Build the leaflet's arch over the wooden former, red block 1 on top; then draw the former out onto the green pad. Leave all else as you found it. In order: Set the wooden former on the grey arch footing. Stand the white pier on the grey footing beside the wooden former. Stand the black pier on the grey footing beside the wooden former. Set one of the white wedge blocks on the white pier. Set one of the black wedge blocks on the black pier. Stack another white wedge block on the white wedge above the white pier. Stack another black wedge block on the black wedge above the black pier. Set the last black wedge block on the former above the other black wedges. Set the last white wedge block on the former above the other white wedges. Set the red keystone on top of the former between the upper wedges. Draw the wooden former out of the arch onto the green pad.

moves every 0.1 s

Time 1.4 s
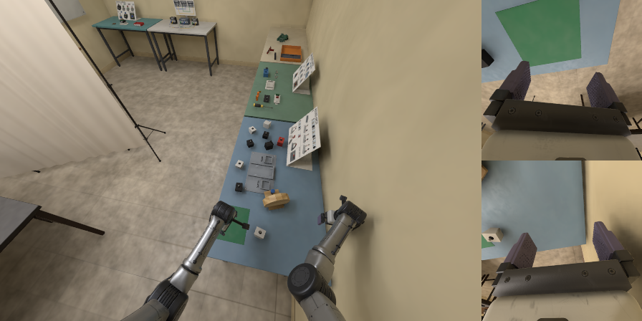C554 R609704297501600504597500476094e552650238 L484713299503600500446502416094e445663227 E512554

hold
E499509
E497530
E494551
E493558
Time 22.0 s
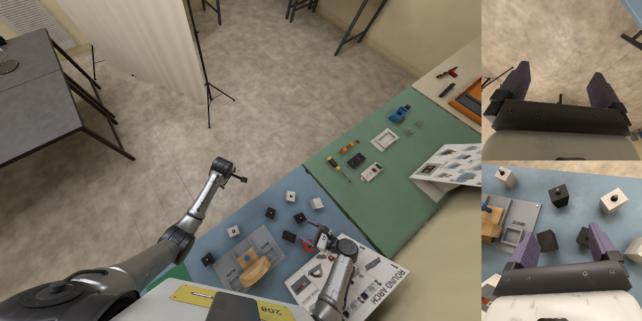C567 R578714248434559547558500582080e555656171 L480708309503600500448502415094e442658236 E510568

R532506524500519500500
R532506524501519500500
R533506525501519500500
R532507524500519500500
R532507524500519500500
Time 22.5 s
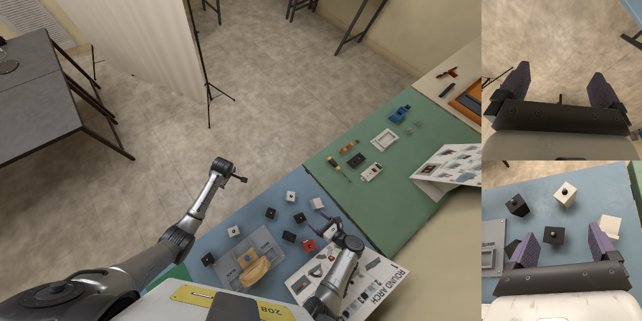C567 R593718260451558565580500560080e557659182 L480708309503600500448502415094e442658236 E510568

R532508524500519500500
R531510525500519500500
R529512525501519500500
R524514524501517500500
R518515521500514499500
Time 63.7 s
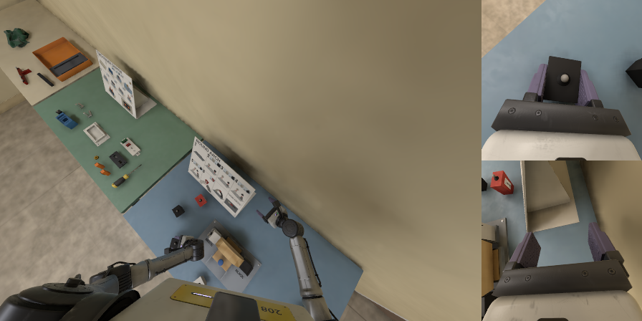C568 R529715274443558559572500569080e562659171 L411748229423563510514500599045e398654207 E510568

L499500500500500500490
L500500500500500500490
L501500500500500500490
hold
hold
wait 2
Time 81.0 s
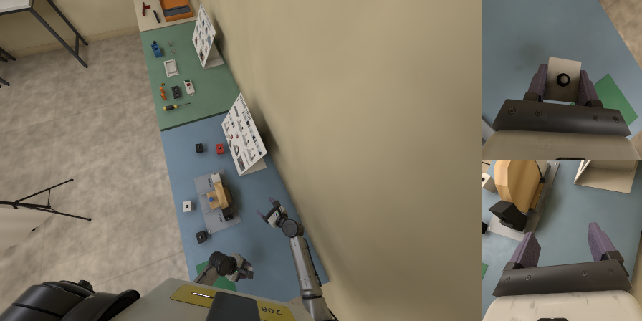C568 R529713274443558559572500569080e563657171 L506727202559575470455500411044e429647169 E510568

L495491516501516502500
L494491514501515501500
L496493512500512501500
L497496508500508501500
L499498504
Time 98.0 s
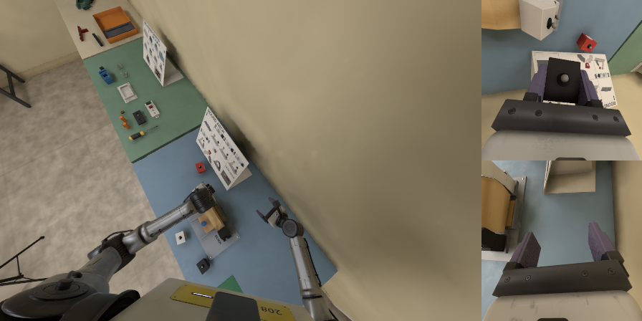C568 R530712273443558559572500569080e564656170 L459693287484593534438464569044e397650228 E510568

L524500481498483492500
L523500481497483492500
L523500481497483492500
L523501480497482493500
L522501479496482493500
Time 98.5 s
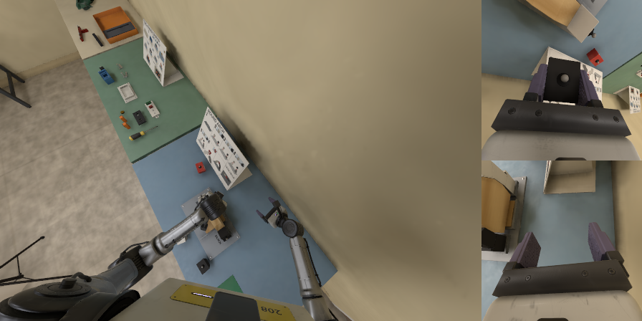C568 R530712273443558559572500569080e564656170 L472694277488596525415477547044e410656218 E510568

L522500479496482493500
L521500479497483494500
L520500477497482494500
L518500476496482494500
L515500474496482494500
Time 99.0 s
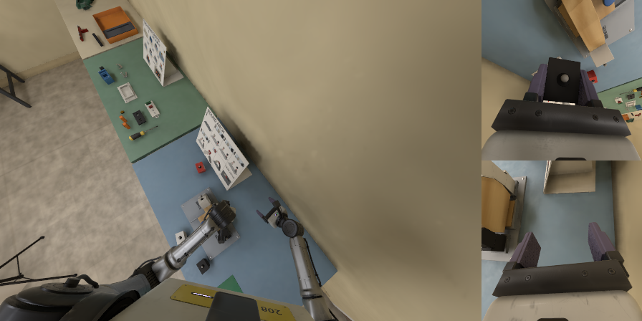C568 R530712273443558559572500569080e564656170 L482694265493599515402490518044e424658205 E510568

L512500473496482495500
L507502471496482495500e511495470
L502504471496482496500e506493469
L497508472496482496500e504492468
L496511473496481496500e503491468
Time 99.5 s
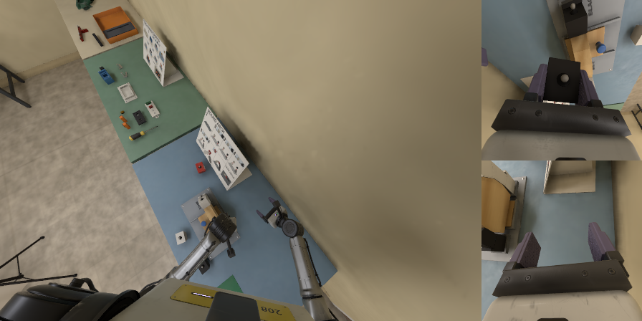C568 R530712273443558559572500569080e564656170 L484696250497600506401498485044e429656189 E510568

L494515476496481496500e502490471
L491519481496482497500
L490523485495482497500
L491525489496482498500
L493526494496483498500
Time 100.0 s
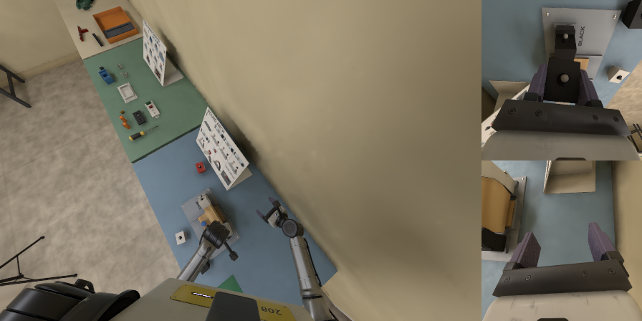C568 R530712273443558559572500569080e564656170 L479708241502600498412500453044e431651177 E510568

L494526498497486498500
L496520501498491499500
L497513502499496500500
L499506502500498500500
hold
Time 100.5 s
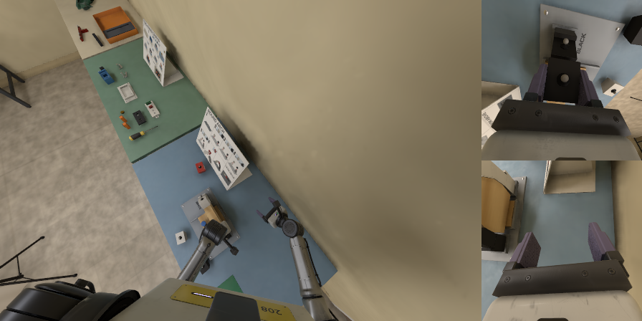C568 R530712273443558559572500569080e564656170 L478715242504600495418500442044e434651176 E510568

hold
hold
L499505502
L497510503
L497512504
L498510503
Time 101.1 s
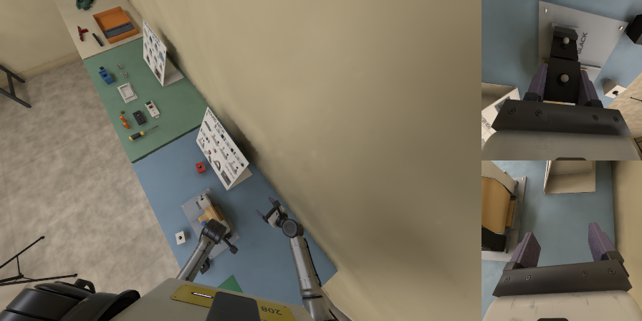C568 R530712273443558559572500569080e564656170 L477719243504600495418500442044e434652178 E510568

L499507502
L499504501500500500517
hold
L500501500
hold
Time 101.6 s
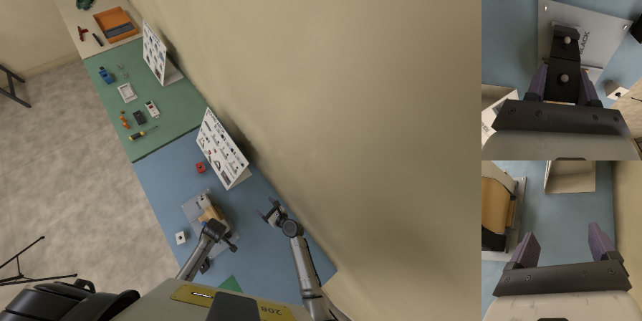C568 R530712273443558559572500569080e564656170 L477721243504600495418500442044e434652179 E510568

hold
hold
hold
hold
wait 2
L500492500500500500518
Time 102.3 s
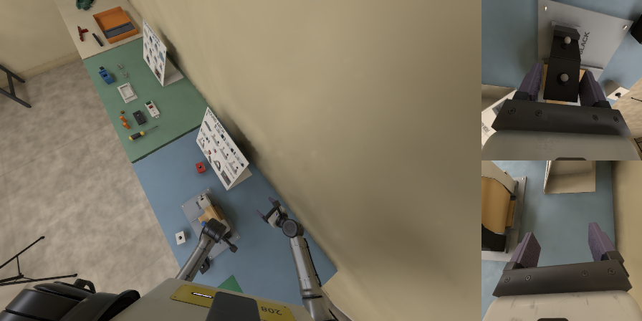C568 R530712273443558559572500569080e564656170 L477721243504600495418500442061e434652179 E510568

L499482500
L498469500
L495462498499500499500
L486463488494499495500e487493488
L476471476488499492500e479490484
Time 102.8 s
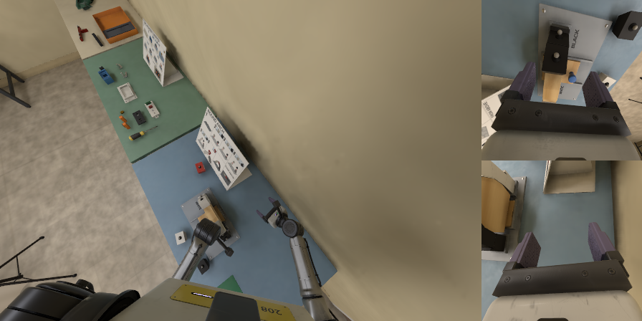C568 R531712273443558559572500569080e564656170 L473704240508599490419501442080e431650174 E510568

L468486467485499490500e474486481
L467499463484499489500
L466509462484499489500
L466514463485498489500
L468519465485498489500
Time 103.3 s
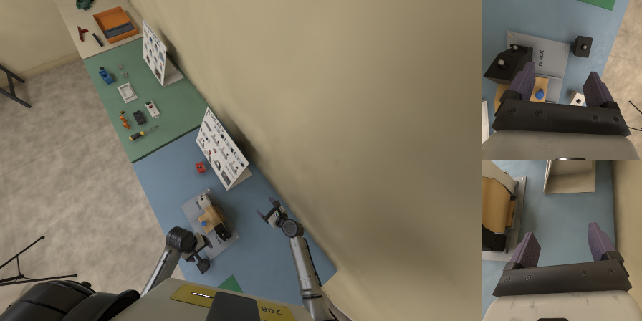C568 R530712273443558559572500569080e564656170 L455706221528589464420501439079e418642164 E510568

L472525468485499489500
L479533473485499489500
L486538478485498489500
L495536483488499491500
L501530487491499493500
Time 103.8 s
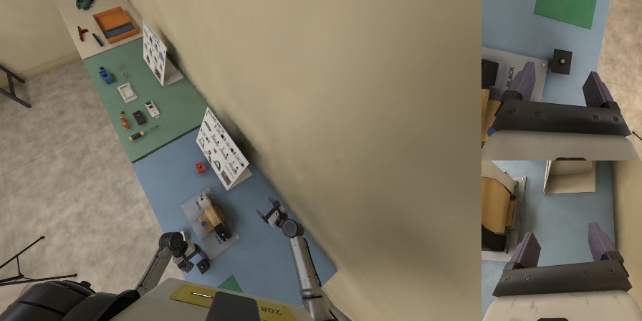C568 R530712273443558559572500569080e564656170 L448724209544571445422501438079e412643168 E510568

L503521491495500496500
L503513494498500499500
hold
hold
hold
hold
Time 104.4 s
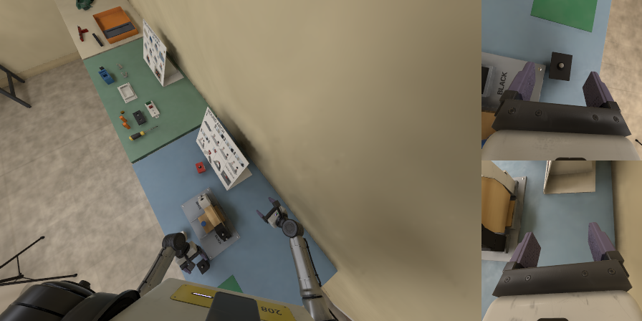C568 R530712273443558559572500569080e564656170 L449728207546568443422500437079e414645171 E510568

L504515494500500500485
L508530489
L511535487
L509531489
L506524491
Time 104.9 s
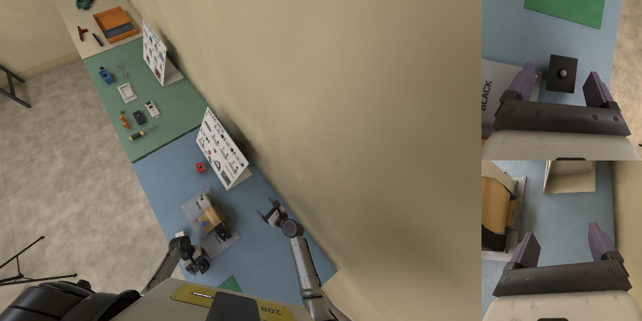C568 R530712273443558559572500569080e564656170 L452741202546568443422500437079e419648175 E510568

L504515494
hold
hold
L500500500500500500460
L500500500500500500460
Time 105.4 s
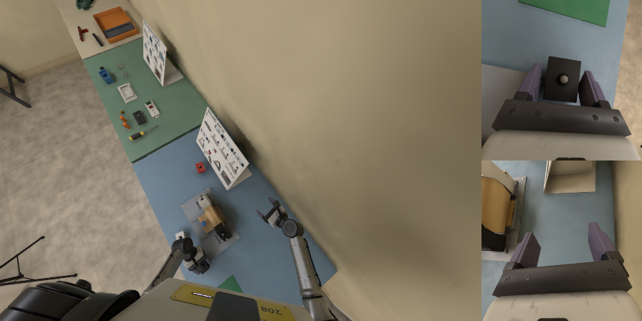C568 R530712273443558559572500569080e564656170 L453745200546568443422500437056e420650177 E510568

L500500500500500500460
L500500500500500500460
L500500500500500500490
L500500500500500500490
L500500500500500500490
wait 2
L500492500
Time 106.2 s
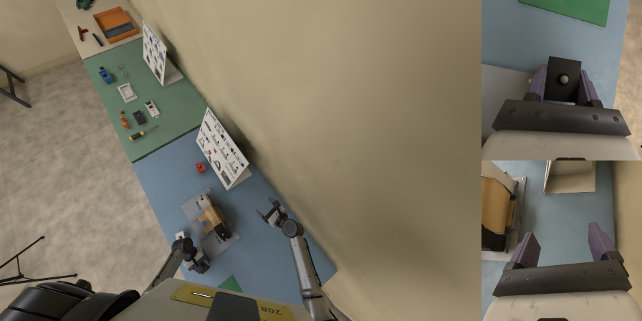C568 R530712273443558559572500569080e564656170 L454745200546568443422500437044e420650177 E510568

L500482501
L501471502
L502462505500501500500
L504455508
L505452512
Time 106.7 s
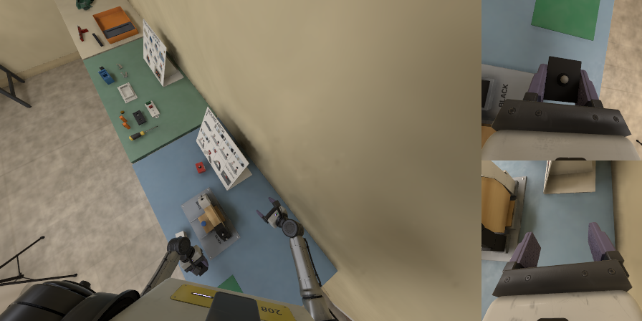C568 R530712273443558559572500569080e564656170 L455726203545569443422500438044e417644169 E510568

L507453517499501500500
L509455521499502500500e501499498
L512460528e502506507
L514466535501501500500e493510520
L515474541505502504500e485513530
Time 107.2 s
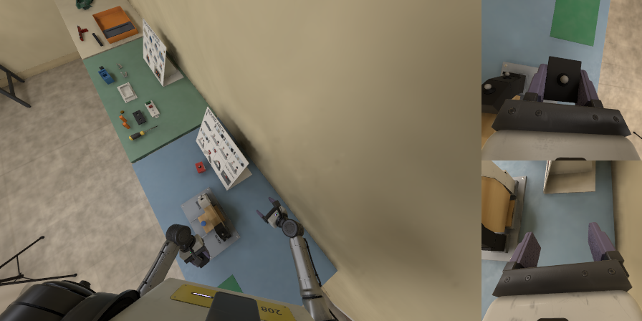C568 R530712273443558559572500569080e564656170 L460705217543570443420500440044e415644170 E510568

L515480545510502507500e487514534
L517486547513501509500e499516533
L517491549514501510500
L517496549515501510500
L516501547514501510500
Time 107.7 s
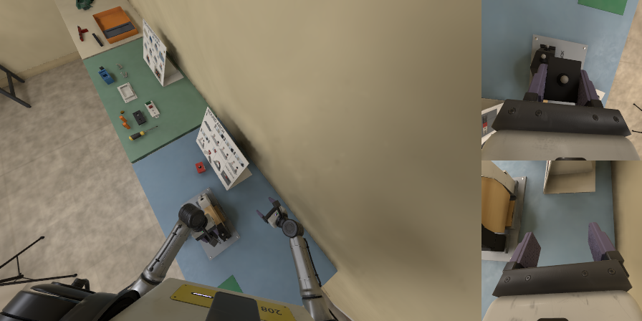C568 R530712273443558559572500569080e564656170 L469700242528588461418500442044e415653187 E510568

L512510536512501508500
L508516525509501506500
L503516512505500503500
L501512504
L500507500
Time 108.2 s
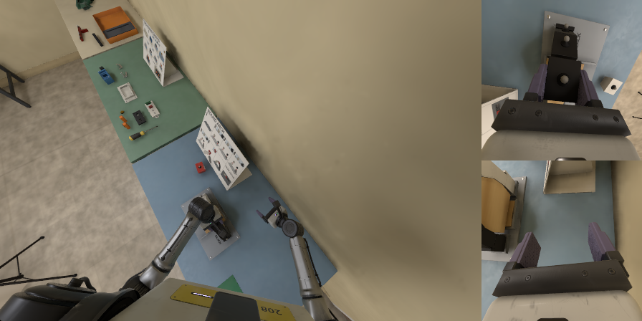C568 R530712273443558559572500569080e564656170 L472707251521593470418500443044e419656196 E510568

hold
hold
hold
L500505500
L499510500501500500500
L500512500
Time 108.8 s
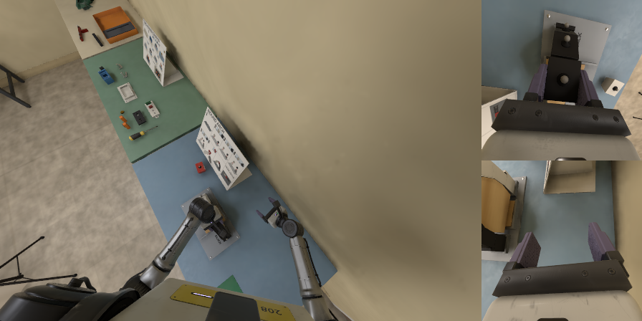C568 R530712273443558559572500569080e564656170 L472708251521593470418500443044e419656196 E510568

L500510500
L500507500
L500504500500500500517
L500502500
L500501500
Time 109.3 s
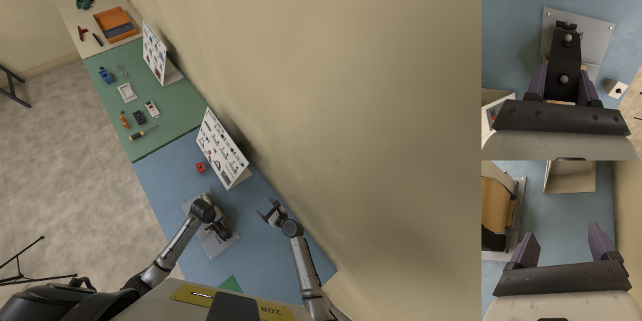C568 R530712273443558559572500569080e564656170 L471712251521593471418500443045e420656196 E510568

hold
hold
hold
hold
hold
L499492502500500500518
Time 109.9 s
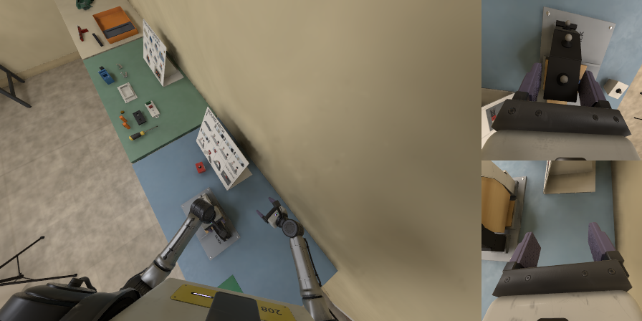C568 R530712273443558559572500569080e564656170 L471712251521593471418500443061e420656196 E510568

L497482504
L495469507
L494461509
L494460509
L496465506
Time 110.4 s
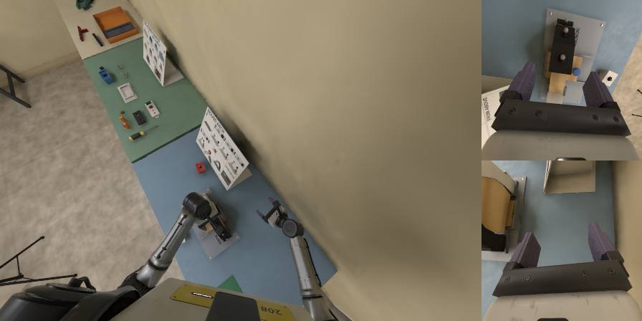C568 R530712273443557559572500569080e564656170 L469695255521593471418501443079e418656198 E510568

L498475503500500501500e496500507
L500485501e493500508
L500494500
L500498499
hold
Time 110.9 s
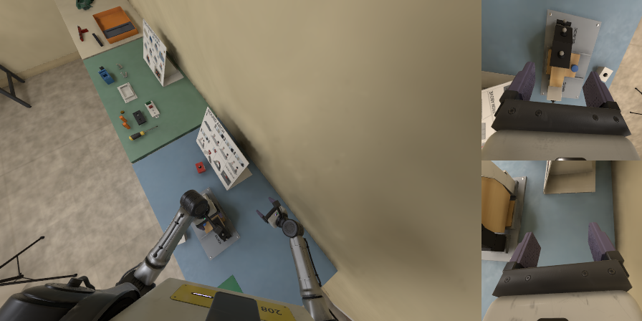C568 R530712273443558559572500569080e564656170 L469689255520594471418500443079e416656200 E510568

L500500500
B500500499
B500500490
B500500473
B500500455
B500500443
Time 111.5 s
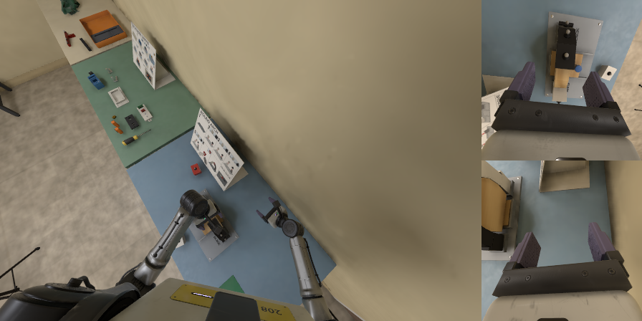C568 R531713271444558559573500569080e563657168 L469691254520594471417500444079e416657199 E510568

B500500437
B500500440
B500500450
B500500466
B500500485
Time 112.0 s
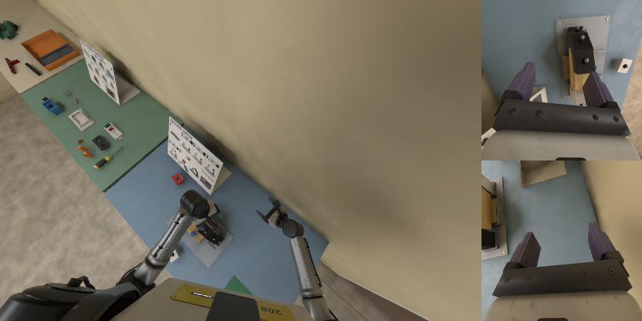C568 R528713274444558559573500569080e560657171 L466690257520594471418500443079e413657202 E510568

hold
hold
hold
hold
L495502494e487496498
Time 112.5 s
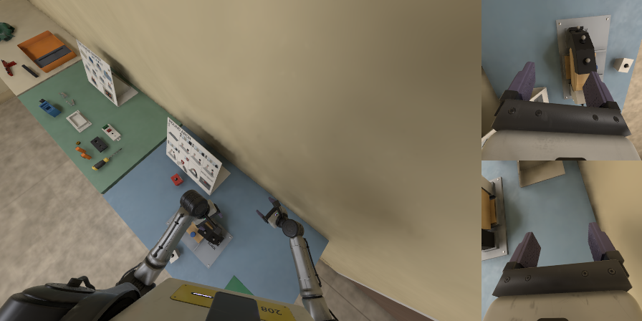C568 R527714274443558559572500569080e560658171 L465691256520594471418500443079e413658201 E510568

L489504488502502500500e474492496
L485505484505507501500e468489493
L486505485509512502500
L487504487511515503500
L487504488511516503500
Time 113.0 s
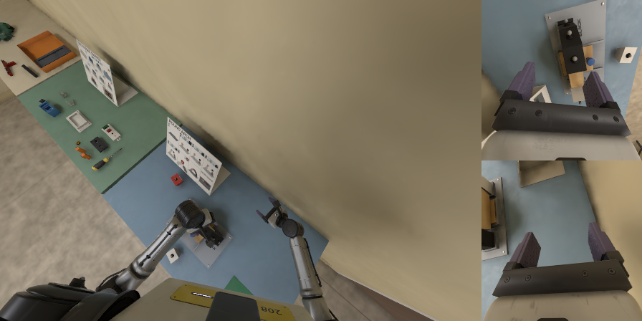C568 R527714274443558559572500569080e560657171 L459693249514597480410503456079e399652197 E510568

L488503488510516503500
L489502489509516504500
L489502489508516504500
L488502489508516504500
L488502488507517504500
